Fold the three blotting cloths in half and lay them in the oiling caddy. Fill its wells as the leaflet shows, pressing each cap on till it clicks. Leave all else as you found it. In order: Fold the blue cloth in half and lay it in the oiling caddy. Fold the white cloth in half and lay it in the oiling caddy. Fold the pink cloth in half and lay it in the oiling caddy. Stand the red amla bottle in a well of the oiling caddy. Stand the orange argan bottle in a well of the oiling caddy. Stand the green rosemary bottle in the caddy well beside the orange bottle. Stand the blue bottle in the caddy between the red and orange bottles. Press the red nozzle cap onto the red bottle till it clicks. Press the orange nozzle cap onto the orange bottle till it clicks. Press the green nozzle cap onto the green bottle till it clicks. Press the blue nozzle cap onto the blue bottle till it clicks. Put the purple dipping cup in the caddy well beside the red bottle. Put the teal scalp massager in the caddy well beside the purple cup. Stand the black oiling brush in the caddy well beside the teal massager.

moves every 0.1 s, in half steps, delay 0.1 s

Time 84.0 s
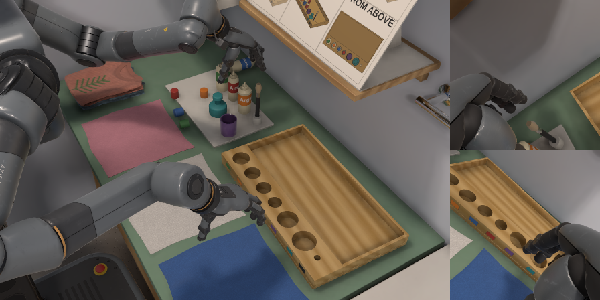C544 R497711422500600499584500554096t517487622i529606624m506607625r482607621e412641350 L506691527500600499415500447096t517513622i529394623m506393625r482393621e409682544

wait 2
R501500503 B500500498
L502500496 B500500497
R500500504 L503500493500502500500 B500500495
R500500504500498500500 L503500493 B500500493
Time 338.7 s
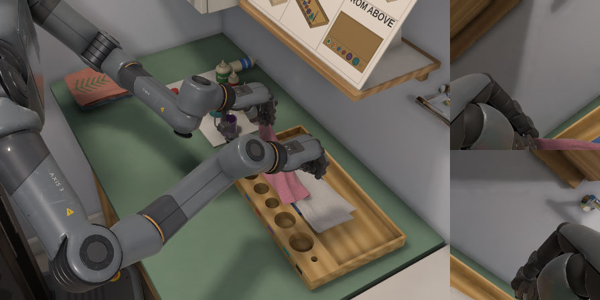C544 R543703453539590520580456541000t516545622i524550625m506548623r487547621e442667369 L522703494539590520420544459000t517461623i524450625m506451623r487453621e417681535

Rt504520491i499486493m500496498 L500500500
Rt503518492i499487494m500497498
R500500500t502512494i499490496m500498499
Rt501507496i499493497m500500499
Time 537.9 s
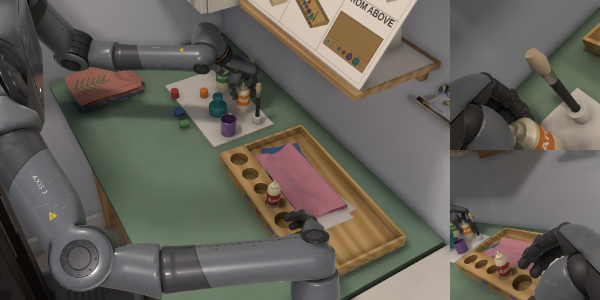C544 R524704409450564559571491570050t516514624i527580624m506580625r484580621e445661366 L509731555500600500406500465033t517480624i526430625m506431625r487460561e397687546

L500486500t502485497r500499497
L500474500501500498500i499509498
L498466499502500496500
L493460497504500491500t502484497r500499499
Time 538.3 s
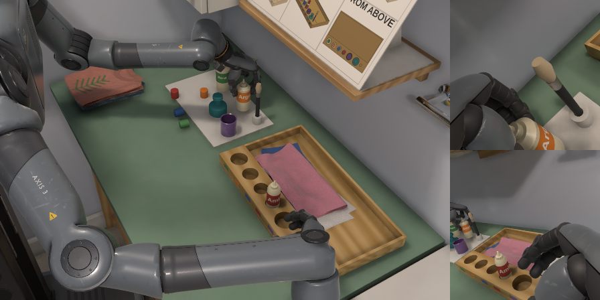C544 R524704409450564559571491570050t516514624i527580624m506580625r484580621e445661366 L509727555501600500406501465032t517480624i526430625m506432625r487459558e397687547

L486454492507500483500t502483497i499510498m500507498
L477454486509500478500r500499499
L469458481507502477500t502483496r500499499
L464462472506502481500e443512496
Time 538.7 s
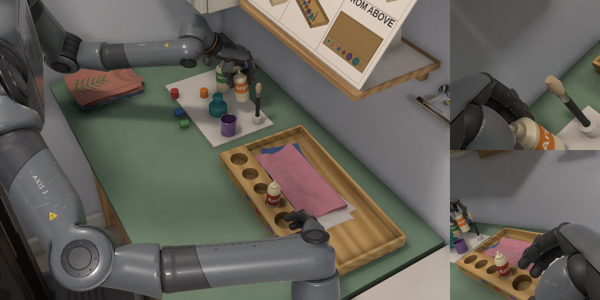C544 R524704409450564559571491570050t516514624i527580624m506580625r484580621e445661366 L507718554512599505407513466032t517480624i526430625m506432625r487458557e390689546

L457466463506504485500
L457474458505506489500
L461486458503506493500
L472496452501506498500
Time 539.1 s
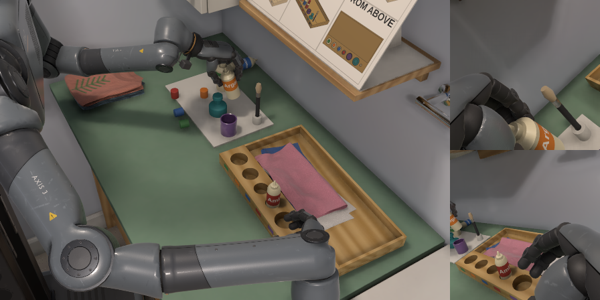C544 R524704409450564559571491570050t516514624i527580624m506580625r484580621e445661366 L497710546525596509409527470032t517479624i526430625m506432625r486457556e377691544

L484500444498506504500
L496502436496506509500
L505504431498506510500
L509504430498506510500
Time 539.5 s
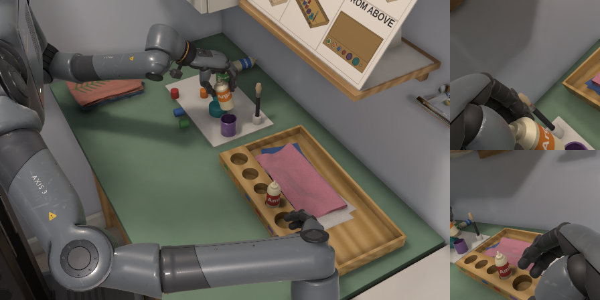C544 R523704409450564559571491570050t516514624i527580624m506580625r484580621e445661366 L494710533522597507406523473032t517479624i526430625m506432625r486457556e375692540

L511504435496506509500
L514504439496506509500
L516506440498506510500e539498488
L518504440499504508500e546492508
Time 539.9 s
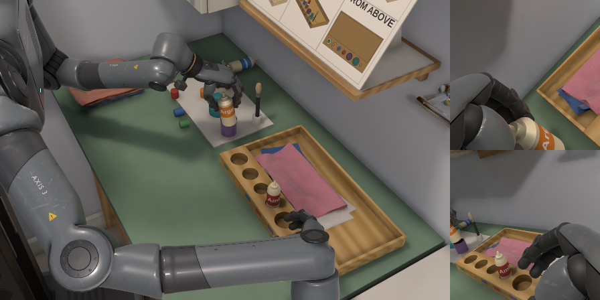C544 R523704409451564559571491570050t516514624i527580624m506580625r484580621e445661366 L496711520516599504404517477032t517479624i526430625m506432625r486457556e382693535

L521506439497504507500e548490505
L522508442496506509500e548490498
L524508441496506509500e555484508
L524510443499504508500e560478516
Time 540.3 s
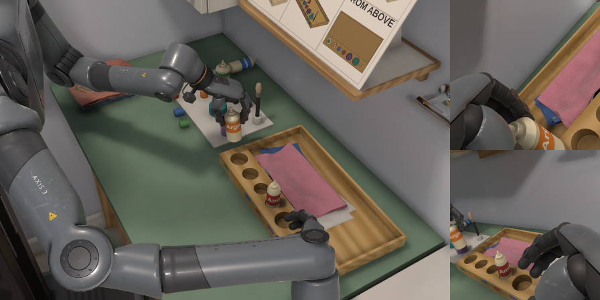C544 R524704409451564559571491570050t516514624i527580624m506580625r484580621e445661366 L501713504509600502402509481032t517479624i526430625m506432625r486457556e392691535

L525512445499504508500e558478507
L525514445497504507500e556476501
L525514443498504506500e556472506
L524514452498504504500e549476501
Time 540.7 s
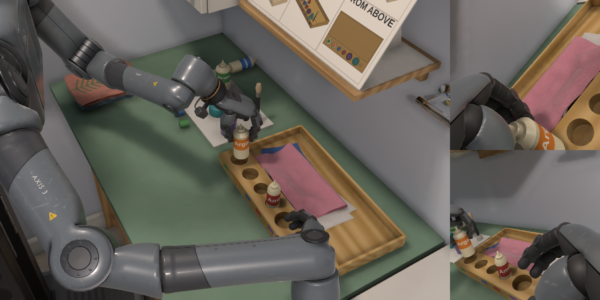C544 R524704409451564559571491570050t516514624i527580624m506580625r484580621e445661366 L506716491502600501401503484032t517479624i526430625m506431625r486457556e405687537

L520514461498504504500e537482494
L516512467e528484494
L510510476497502501500e522486498
L506506485e513490501
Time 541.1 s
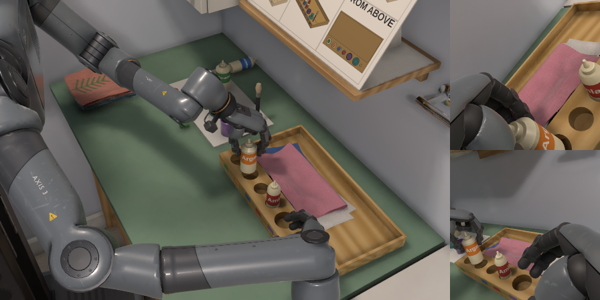C544 R524704409450564559571491570050t516514624i527580624m506580625r484580621e445661366 L510720483500600500401500486032t517479624i526430625m506431625r486457556e415682536

hold
hold
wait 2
L502500501503500499500
Le509492510
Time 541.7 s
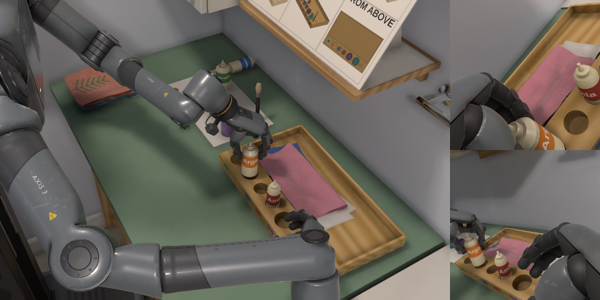C544 R524704409450564559571491570050t516514624i527580624m506580625r484580621e445661366 L511720481500600499401500487032t517479624i526430625m506431625r486457556e416680536

L502500501503500499500
L503502503503500499500e511488511
L501506503503500499500e510490508
L499508502503500499500
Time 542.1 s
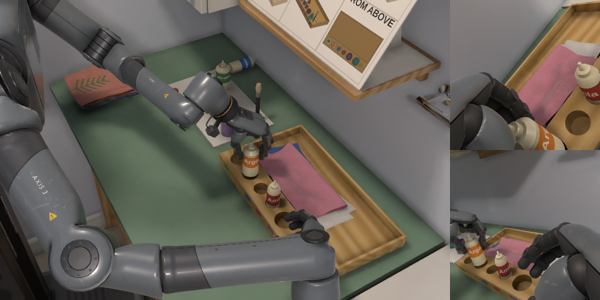C544 R524704409450564559571491570050t516514624i527580624m506580625r484580621e445661366 L511721482501600501401501487032t517479624i526430625m506431625r486457556e418679538

L500510500
L500512500
L500512500
L498512499
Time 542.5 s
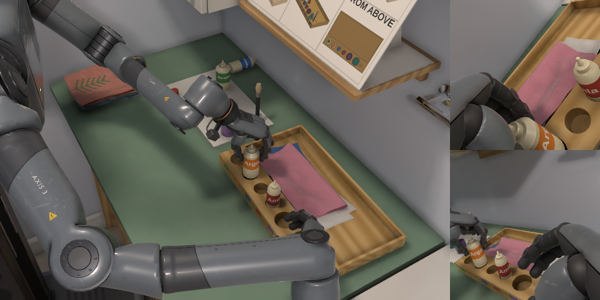C544 R524704409450564559571491570050t516514624i527580624m506580625r484580621e445661366 L511723482501600503401501487032t517479624i526430625m506431625r486457556e418678538

L498512499
L500512500
L500510500
L500510500
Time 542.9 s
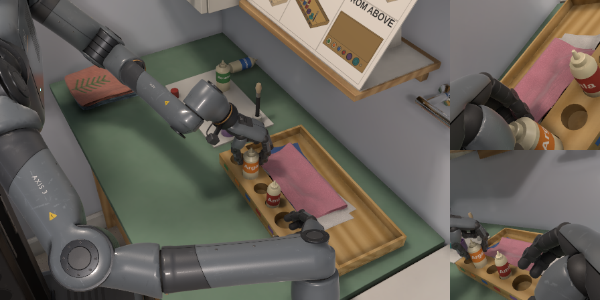C544 R524704409450564559571491570050t516514624i527580624m506580625r484580621e445661366 L511726482501600503401501487032t517479624i526430625m506431625r486457556e418679537

L500512500
L500512500
L500510500
L499508502
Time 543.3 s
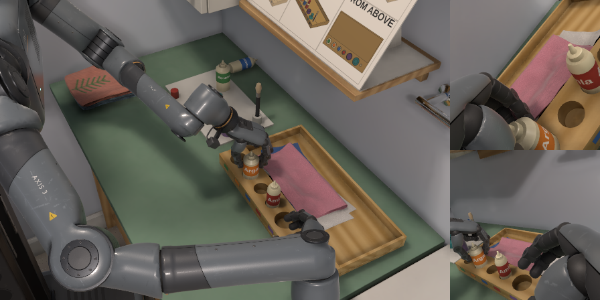C544 R524704409450564559571491570050t516514624i527580624m506580625r484580621e445661366 L511729482501600503401501487032t517479624i526430625m506431625r486457556e418679537

L499506502
L497506501
L498506499502500501500
hold
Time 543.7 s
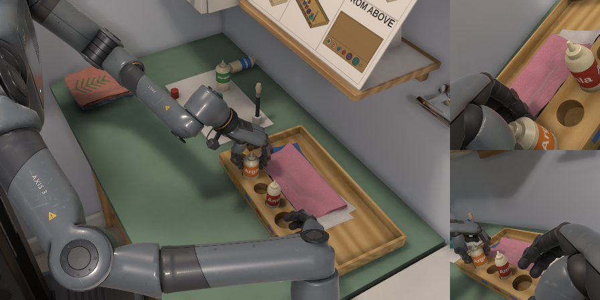C544 R523703409451564559571491570050t516514624i527580624m506580625r484580621e445661366 L511730482501600503401502487032t517479623i526430625m506431625r486457556e417679537

hold
L499504502t501488498i499508498m500506498
L499502502t500496499i500503499m500502499
Lt500501500i500499500m500499500
L500500500t500501500
Lt500501500i500498500m500498500
Lt500502500i500498500m500497500
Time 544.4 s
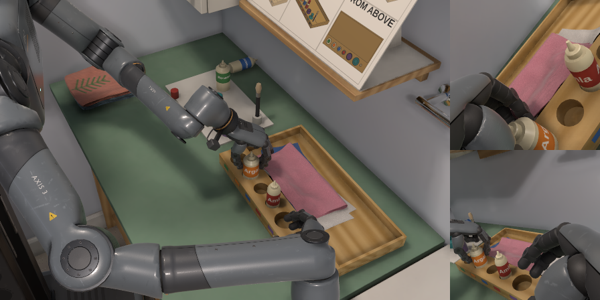C544 R524704409450564559571491570050t516514624i527580624m506580625r484580621e445661366 L512730482501600504401501487036t517481623i526428625m506430625r486457556e418679537

L498496499t500505500i501493500m500492500r500501502
L500494500t500511500i501489500m500487500r500501505
L499488502t500511500i501488500m500487500r500502508
L499480502t500507500r500502506
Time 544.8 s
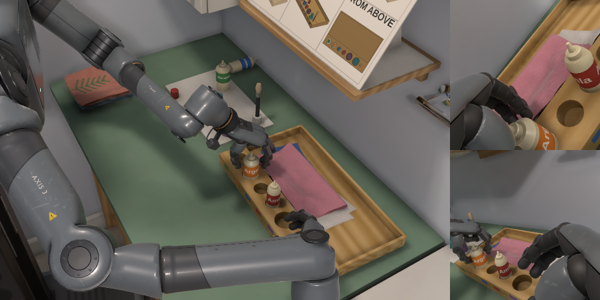C544 R524704409450564559571491570050t516514624i527580624m506580625r484580621e445661366 L511729482501600504401501487052t517488623i527420625m506420625r487458559e418679537

L500466500498500499500r500501505
L500454500496500500500r500500503
L500450500495500502500
L499452502e511490511
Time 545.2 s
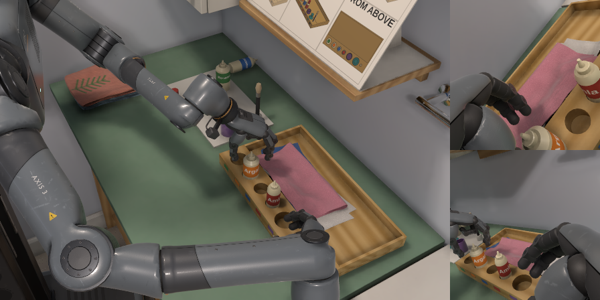C544 R524704409450564559571491570050t516514624i527580624m506580625r484580621e445661366 L511722482501600502401501487062t517493623i527414625m506414625r487460565e418679538

L496454505500498496500r500500501
L493458512500496489500
L486460523502494486500
L483464532504492484500
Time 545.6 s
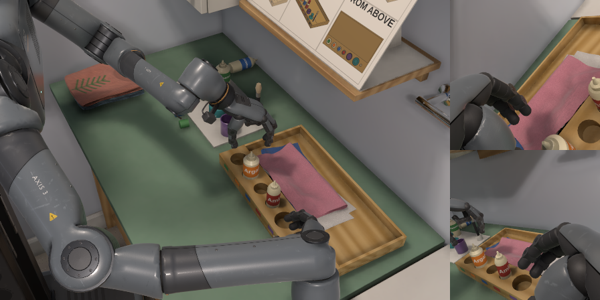C544 R524704409450564559571491570050t516514624i527580624m506580625r484580621e445661366 L510711484506600501401506485062t517493623i527414625m506414625r487460567e418678541

L489480521502496490500
L497496507
hold
hold
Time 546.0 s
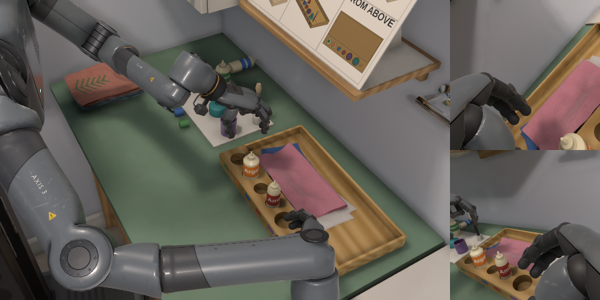C544 R523703409450564559571491570050t516514624i527580624m506580625r484580621e445661366 L509707488512599502402512482062t517493623i527414625m506414625r487460567e414679545

L500500500
L498498504498500499500
L497500512496500500500e486508503
L496504526492500499500e470518500
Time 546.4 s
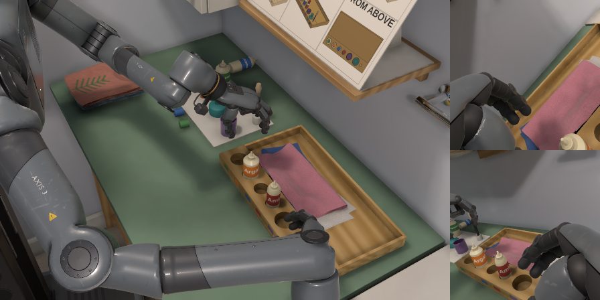C544 R523704409450564559571491570050t516514624i527580624m506580625r484580621e445661366 L509707488512599501402512482062t517493623i527414625m506414625r487460567e414679545

L494504541488498497500e452526502
L492504562484498496500e436530502
L486508585486496492500e421534502
L477510609489492489500e409534501
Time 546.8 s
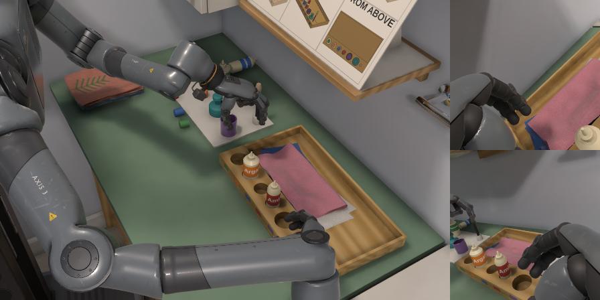C544 R524704409450564559571491570050t516514624i527580624m506580625r484580621e445661366 L508708499515599491403513480062t517493623i527414625m506414625r487460567e404684545

L468512630495488487500e399528497
L456512644502486486500e395522493
L441512653507486488500e394514491
L430510653513484488500e399506489
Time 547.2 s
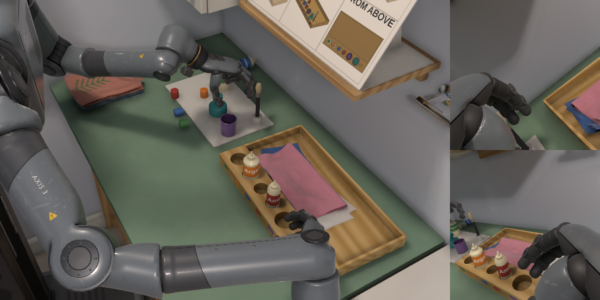C544 R524704409450564559571491570050t516514624i527580624m506580625r484580621e445661366 L500710529525596491407522471062t517493623i527414625m506414625r487460567e382690545

L425508644519484491500e408500488
L427504626519486495500e421496487
L435498599519490497500e437494489
L449496570516492498500e454494492
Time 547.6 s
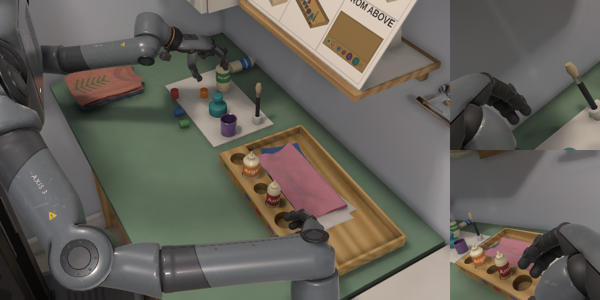C544 R523703409450564559571491570050t516514624i527580624m506580625r484580621e445661366 L486711557531595504412530465062t517493623i527414625m506414625r487460567e362690543

L470498542509496499500e474496494
L489500515504498500500e491498496
Le499500497
hold
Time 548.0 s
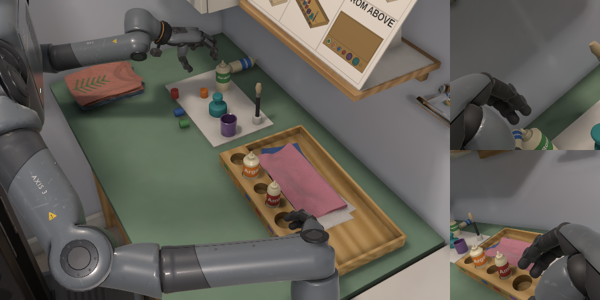C544 R523703409451564559571491570050t516514624i527580624m506580625r484580621e445661366 L478711568532594513413535464062t517493623i527414625m506414625r487460567e355689542

L500500500
hold
L504500506499500502500
L512500513498500504500
L519500523498500506500
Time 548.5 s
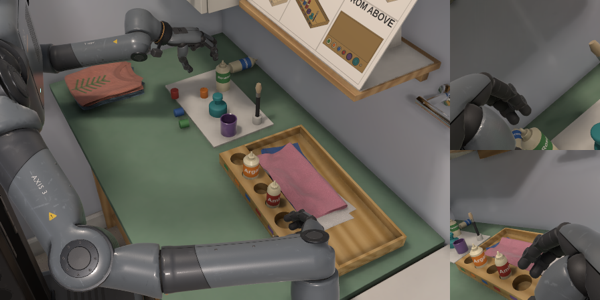C544 R523704409451564559571491570050t516514624i527580624m506580625r484580621e445661366 L479711569531594513413534464062t517493623i527414625m506414625r487460567e356689542

L525502528498500506500
L530506532497500507500
L530508536496500509500
L529508534496500509500
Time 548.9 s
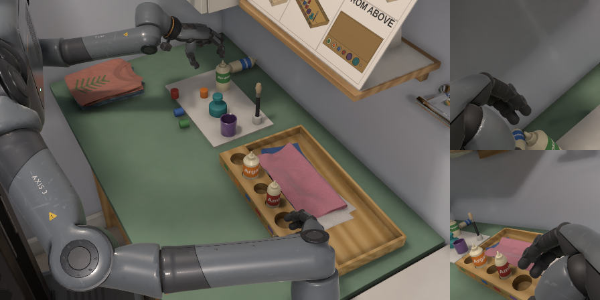C544 R523704409451564559571491570050t516514624i527580624m506580625r484580621e445661366 L484712574527596511411529464062t517493623i527414625m506414625r487460567e363689548

L525510528495500511500
L524516521494498515500
L523520518492498518500
L518522514492500520500
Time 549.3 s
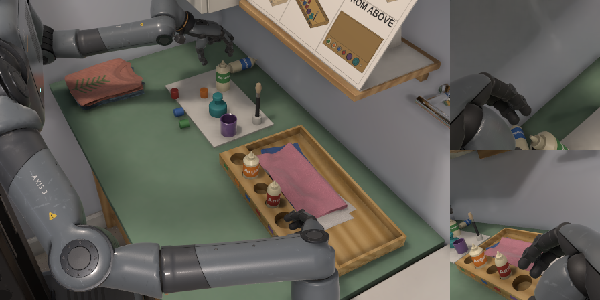C544 R523704409451564559571491570050t516514624i527580624m506580625r484580621e445661366 L490715580518598507409519462062t517493623i527414625m506414625r487460567e372687554

L515528511492500518500
L510536508494500515500
L506542507495500511500
L503540503497500507500
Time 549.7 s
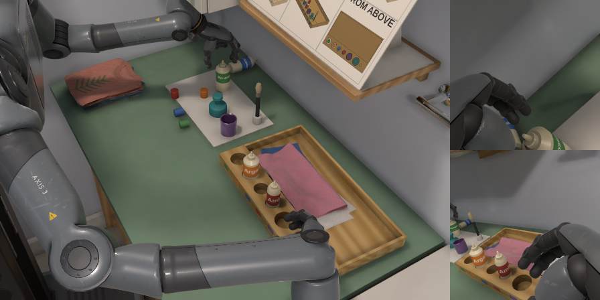C544 R524704409450564559571491570050t516514624i527580624m506580625r484580621e445661366 L493722583504600502408504462062t517493623i527414625m506414625r487460567e381685557

L502534501
L501526498
L500520500500500500500
hold
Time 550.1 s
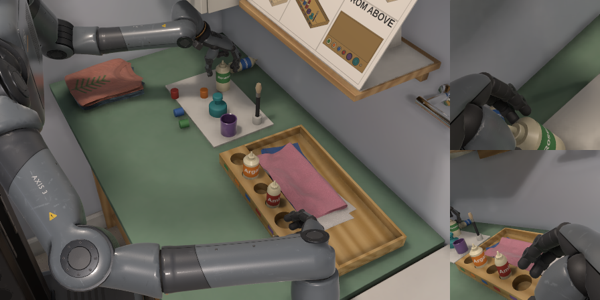C544 R524704409450564559571491570050t516514624i527580624m506580625r484580621e445661366 L494729583500600500408500462062t517493623i527414625m506414625r487460567e383685557

L500502500
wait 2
Lt500497500m500502499
Lt500494500i500503499m500505499
Lm500505500
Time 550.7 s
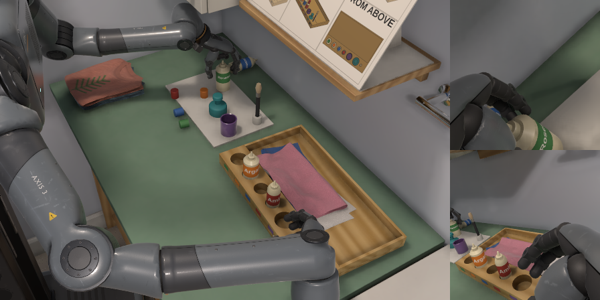C544 R524704409450564559571491570050t516514624i527580624m506580625r484580621e445661366 L493731583500600500408500462061t517492623i527414625m506415624r487460567e383685556

Lt500495500i500504499m500505500
Lt500496500i499505500m500505500
Lt500496500i499505500m500505500
Lt500496500i499505500m500505500
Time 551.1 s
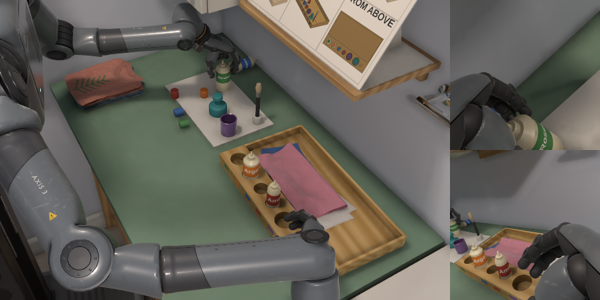C544 R524704409450564559571491570050t516514624i527580624m506580625r484580621e445661366 L493731583500600500408500462050t517486623i527419624m506421624r487460567e383685556

Lt500496500i500505500m500505500
Lt500496500m500505500
Lt500496500i500504500m500505500
Lt500501500i500504500m500499500
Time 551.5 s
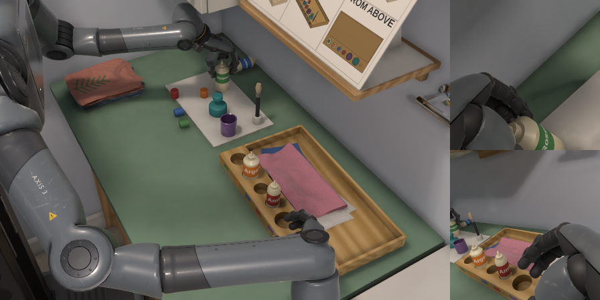C544 R524704409450564559571491570050t516514624i527580624m506580625r484580621e445661366 L493731583500600500408500462040t517482624i526425624m506426625r487460567e383685556

Li500504500
Lt500498499i500499500m500502499
Lt501490499i500501500m500505499r500500498
Lt501484497i500504499m500508498r500500497
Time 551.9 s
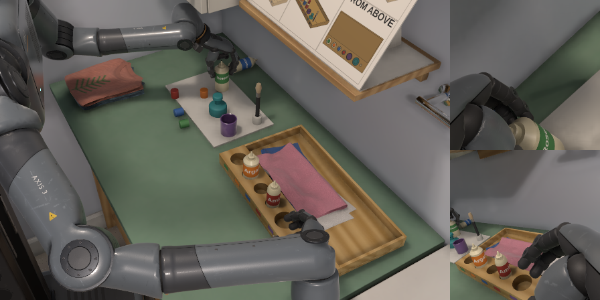C544 R524704409450564559571491570050t516514624i527580624m506580625r484580621e445661366 L494731583500600500408500462040t517484623i526427624m506426624r487460567e383685556

Lt501483497i499507499m500508498
Lm500509498r500500497
Li499507499r500500497
hold
Lr500500497
